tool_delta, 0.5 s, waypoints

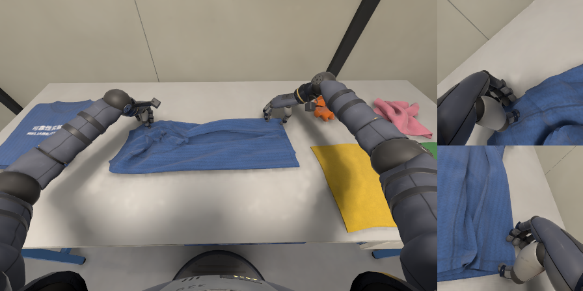R 238 524 544, 0 100 1, -92 -1 40, 42, tips 15 18 124, 21 75 125, 4 75 125, -12 76 121, -28 79 110. L -290 525 529, 0 100 1, 7 1 -100, 15, tips 15 -33 124, 21 -63 125, 4 -63 125, -13 -58 121, -28 -61 109. Base. Head 0 52. Camera 1343, 0 79 62, 100 0 0

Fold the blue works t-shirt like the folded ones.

R500500502500500500499t500500500i500500500m499500500r500501500l500500500 L491499503500500500501t500501500i500500500m500500501r500500500l500500500 B500500500 E500500
